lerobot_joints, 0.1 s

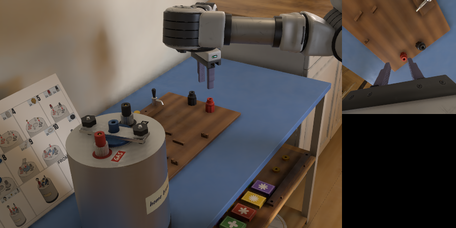R joints -26 95 102 110 89 77 48, 650 -216 133, -1 0 -100, 75 -66 -1, 47. Torso joints 633. Base. Camera 215 1001 776, 36 -78 -51, -92 -39 -5
{"j1.pos": -26.1, "j2.pos": 95.4, "j3.pos": 102.4, "j4.pos": 110.4, "j5.pos": 88.8, "j6.pos": 76.8, "j7.pos": 47.7, "grip.pos": 42, "t1.pos": 632.6, "forward.pos": 0.0, "left.pos": 0.0, "turn_left.pos": 0.0}

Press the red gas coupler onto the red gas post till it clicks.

{"j1.pos": -22.4, "j2.pos": 93.0, "j3.pos": 104.6, "j4.pos": 107.1, "j5.pos": 91.0, "j6.pos": 75.4, "j7.pos": 47.2, "grip.pos": 42, "t1.pos": 632.6, "forward.pos": -0.2, "left.pos": 0.1, "turn_left.pos": 0.0}
